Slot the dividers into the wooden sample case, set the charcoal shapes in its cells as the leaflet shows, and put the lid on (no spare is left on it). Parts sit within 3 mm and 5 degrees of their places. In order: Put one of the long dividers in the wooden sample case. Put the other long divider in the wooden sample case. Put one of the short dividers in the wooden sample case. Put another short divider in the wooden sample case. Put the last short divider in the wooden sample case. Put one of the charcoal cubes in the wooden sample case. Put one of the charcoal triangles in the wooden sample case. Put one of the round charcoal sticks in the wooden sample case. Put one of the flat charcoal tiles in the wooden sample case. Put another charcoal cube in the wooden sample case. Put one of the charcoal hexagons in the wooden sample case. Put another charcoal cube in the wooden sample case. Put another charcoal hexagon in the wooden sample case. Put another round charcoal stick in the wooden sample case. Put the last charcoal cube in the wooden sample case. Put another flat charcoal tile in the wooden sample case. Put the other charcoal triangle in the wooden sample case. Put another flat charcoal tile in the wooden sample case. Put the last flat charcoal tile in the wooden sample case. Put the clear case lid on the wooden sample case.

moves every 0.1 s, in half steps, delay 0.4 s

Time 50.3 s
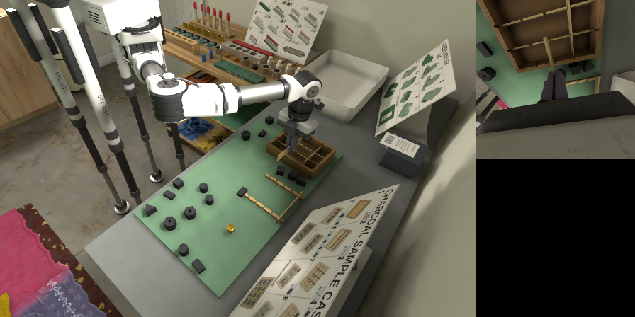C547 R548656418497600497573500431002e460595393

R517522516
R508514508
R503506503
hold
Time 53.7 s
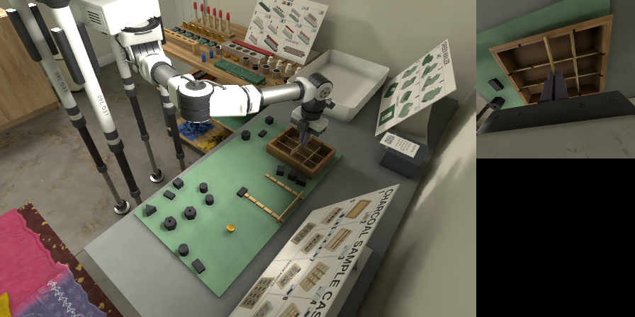C547 R560665431500600500571500430002e474601401

R500504500498500501500
R498508500498498501500
R498510500
R498510500
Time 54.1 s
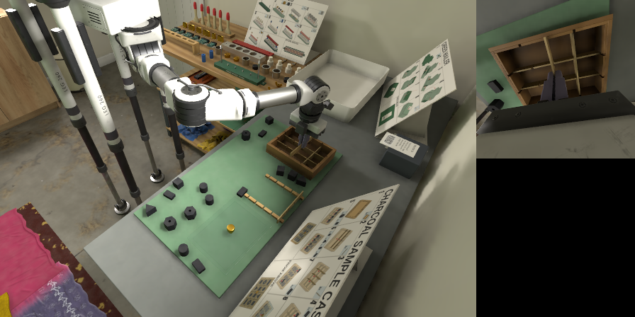C547 R560666431503600504571500430002e472603399

hold
hold
hold
R500506500
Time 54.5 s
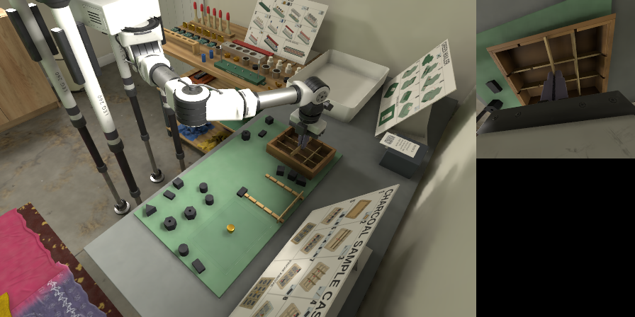C547 R560667431503600503572500431002e472603399

R500512500
R500516500
R500514500
R500510500
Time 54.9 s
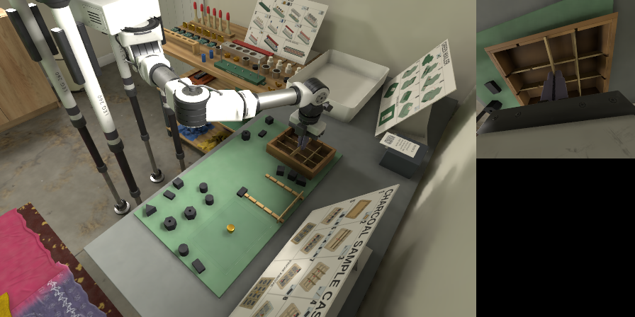C547 R560668430503600503572500431002e472603399

R500508500
hold
hold
hold
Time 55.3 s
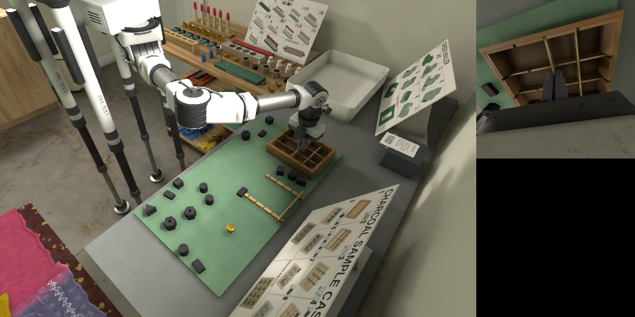C547 R560671430503600503572500431002e472604399

R500504500
R500510500
R500512500
R500510500
hold
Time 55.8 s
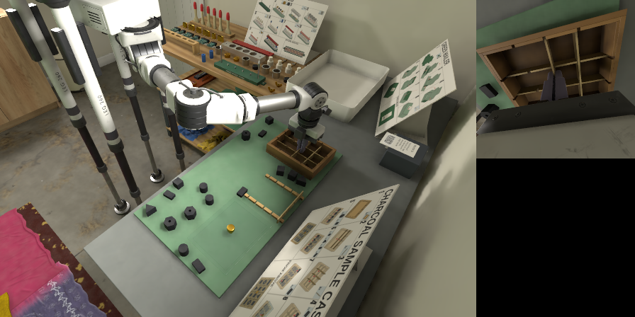C547 R560671430503600503572500431002e472605399

hold
R500502500500500500511
hold
hold
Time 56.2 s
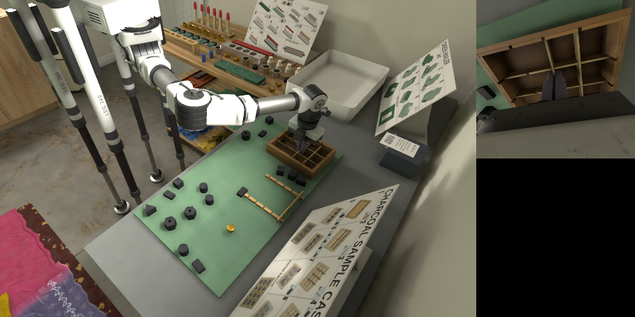C547 R560673430503600503572500431002e472606399

hold
hold
hold
hold
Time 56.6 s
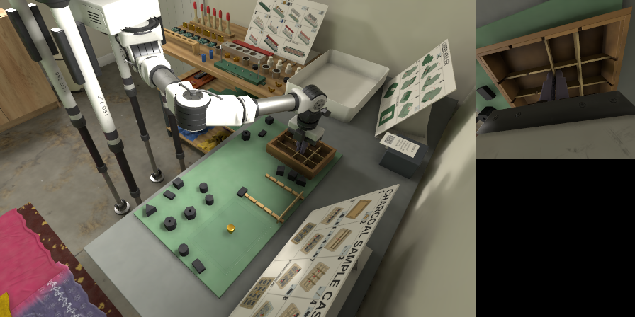C547 R560673430503600504572500431011e472606399

hold
R500488500
R500474500
R500460500
R499454498
R494450480
R488450456500498502500
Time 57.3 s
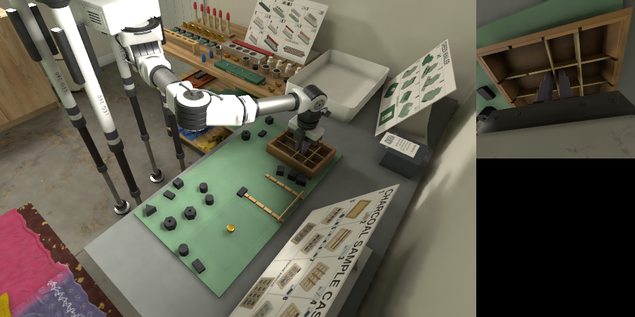C547 R560673431503600503572500431013e472606399

R480462427
R475476408498498501500
R472490395498498501500
R472496393
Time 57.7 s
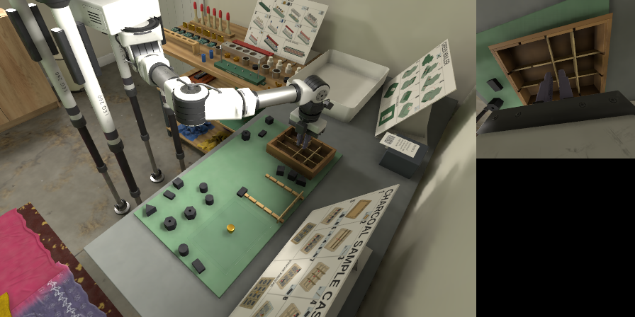C547 R559664429503600503572500431013e471601399

R472500393500498502500
R470500394498498501500
R470502394498498501500
R471504397498498501500
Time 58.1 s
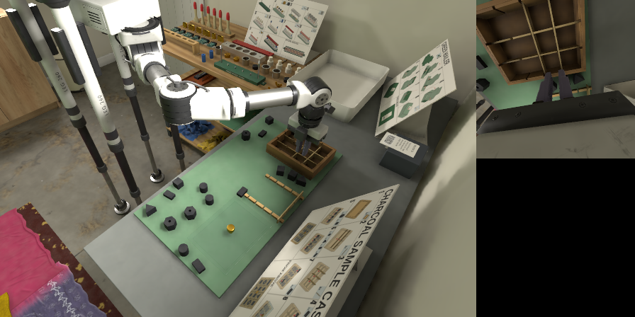C547 R555658412502600502573500432013e464598395

R475512408
R481520426498498501500
R486526445
R490526465
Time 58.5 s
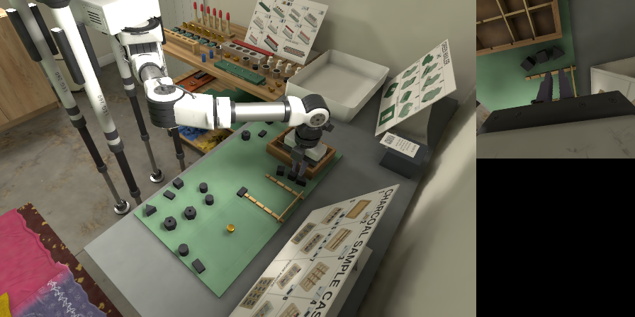C547 R549658390501600501574500433013e457598392

R494518482
hold
hold
hold
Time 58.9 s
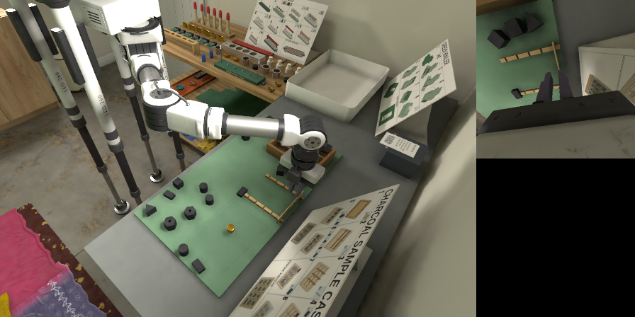C547 R545662374500600501575500434013e455601391

hold
R500516500
R500532500
R500544500
R500542500
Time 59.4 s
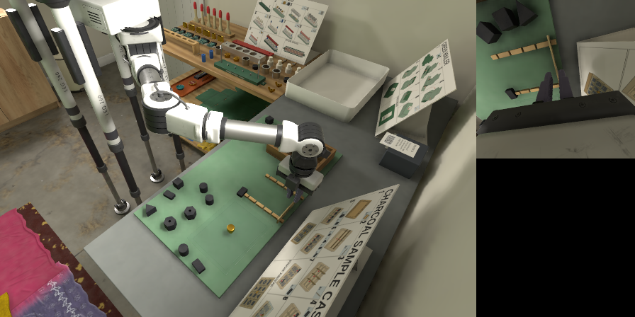C547 R544664372500600500575500434013e455602391

R500536500
R500526500
R500514500
hold
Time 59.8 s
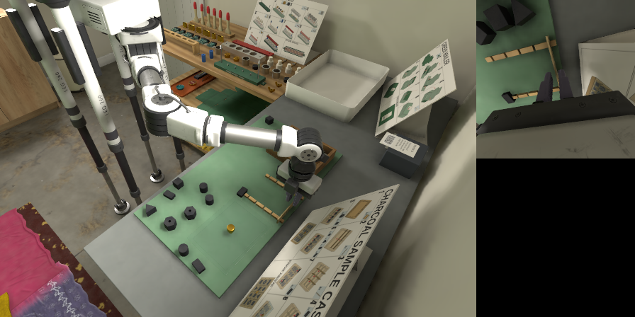C547 R544669372500600500575500434013e455604391

hold
hold
R500500500500500500487
hold
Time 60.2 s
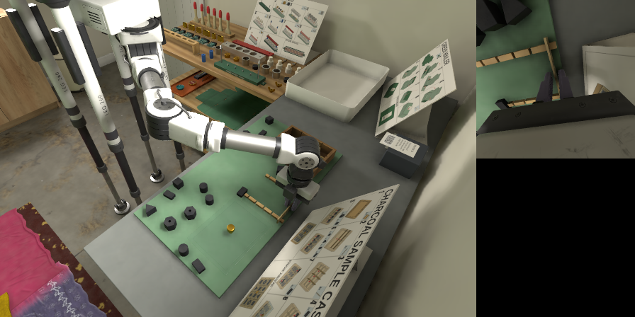C547 R544675372500600500575500434013e455607391

hold
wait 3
R500490500
R500474500
R500452500
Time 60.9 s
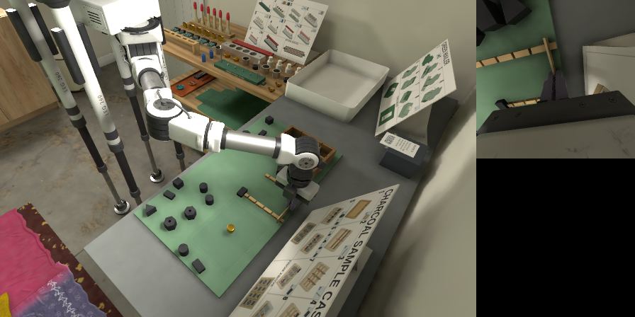C547 R544675372500600500575500434002e455607391

R500438500
R503434513
R505436538
R509450566498502501500e500478502
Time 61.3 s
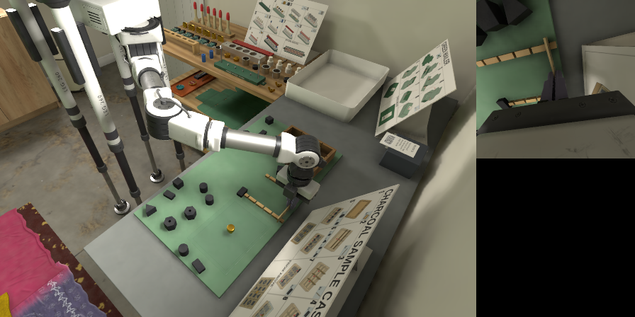C547 R544673372500600500575500434002e455606391

R510468587
R511486599500502502500
R512496604499502504500
R512500604
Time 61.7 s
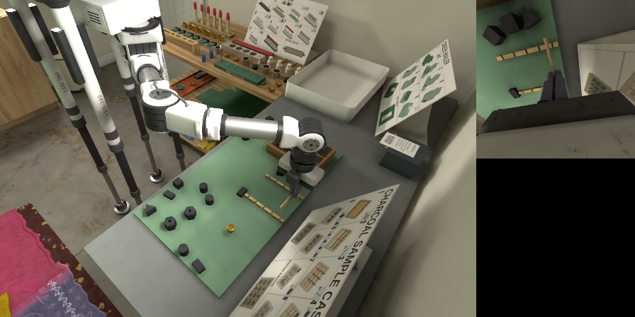C547 R544660375500600500575500434002e454600391

R512500604498502501500
R512500604498502501500
R512500606
R513504602499502504500
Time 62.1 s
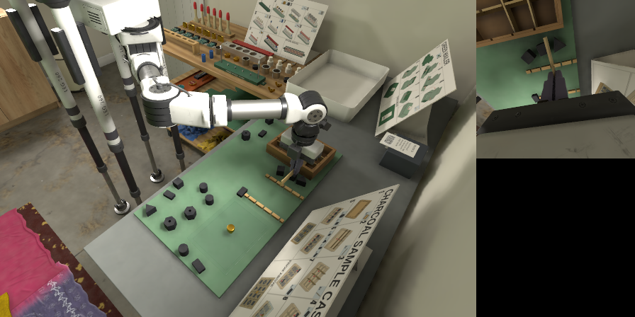C547 R546656394499600498574500432002e456597392

R512506597
R510512587500502502500
R508520572
R506526553500502502500
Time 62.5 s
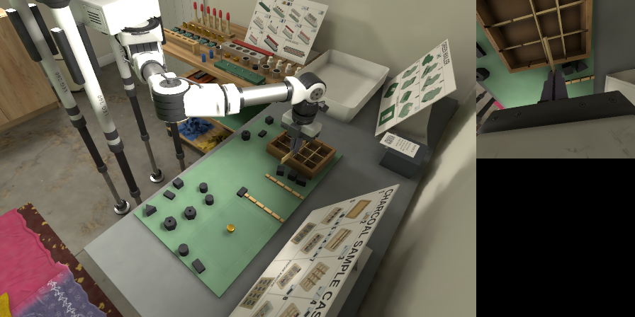C547 R549656415498600497573499432002e462595394

R504526534
R502520517
R501510506
hold
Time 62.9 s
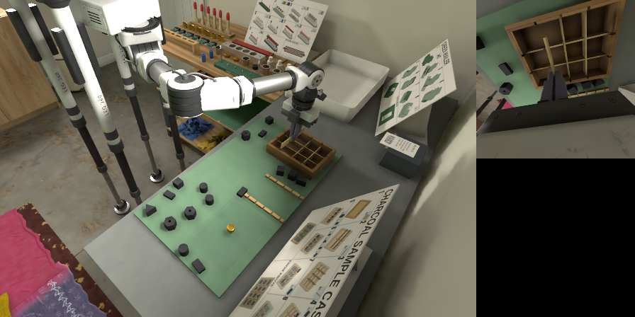C547 R551658433496600496572500431002e470595399

hold
hold
R500502498
R500504498
